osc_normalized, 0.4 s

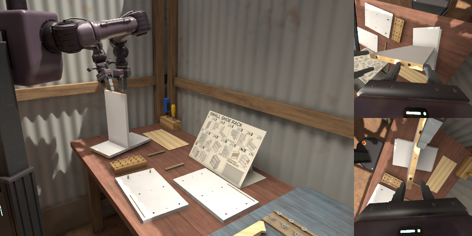R 531 -148 401, 8 5 -100, 100 -1 8, 40. L 576 -17 369, -14 -38 -91, 33 85 -40, 66. Base. Camera -734 -985 711, 88 35 -31, 37 -93 1

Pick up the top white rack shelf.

[0.020, 0.131, -0.051, -0.056, 0.120, -0.390, 0.27, 0.000, 0.000, 0.000, 0.000, 0.000, 0.000, -0.19, 0.000, 0.000, 0.000]
